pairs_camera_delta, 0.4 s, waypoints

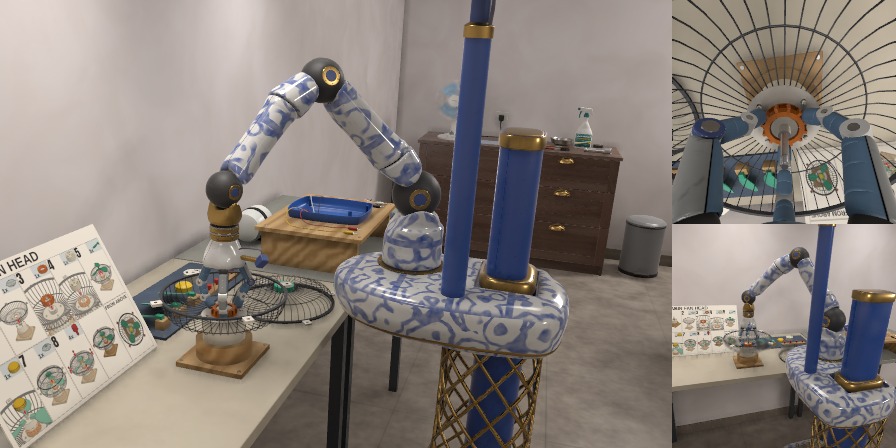R -235 171 1415, -5 96 28, -81 13 -57, 48, tips 0 -31 146, 28 16 146, -28 17 146. Base. Camera 682, 4 -96 -28

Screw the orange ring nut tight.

position x=-1 y=+0 z=+0 rotation rx=-1.7 ry=+46.3 rz=+13.4 grip=-15 thumb thumb_x=+0 thumb_y=+27 thumb_z=-12 index index_x=-33 index_y=-19 index_z=-19 middle middle_x=+31 middle_y=-19 middle_z=-17 | base forward=+0 left=+0 turn_left=+0.0
